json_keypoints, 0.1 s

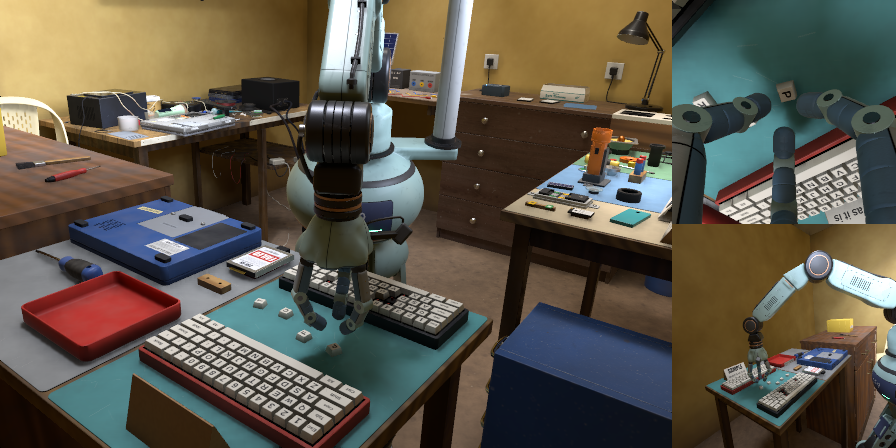R 582 -81 874, 0 0 -100, 95 -30 0, 23, tips 0 -20 146, 17 10 146, -16 10 146. Base. Camera 1238 -121 1257, -93 5 -35, 5 100 3
{"arm": {"points": [581.7, -81.5, 994.3, 561.1, -74.6, 874.3, 602.0, -87.5, 874.2], "thumb": [0.0, -19.7, 146.1], "index": [17.2, 9.7, 146.4], "middle": [-16.4, 9.6, 146.3]}, "base": [0.0, 0.0, 0.000]}

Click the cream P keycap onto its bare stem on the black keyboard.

{"arm": {"points": [582.7, -80.7, 987.3, 562.1, -73.9, 867.3, 603.4, -86.8, 867.3], "thumb": [0.0, -19.8, 146.1], "index": [17.3, 9.8, 146.4], "middle": [-17.3, 10.0, 146.0]}}
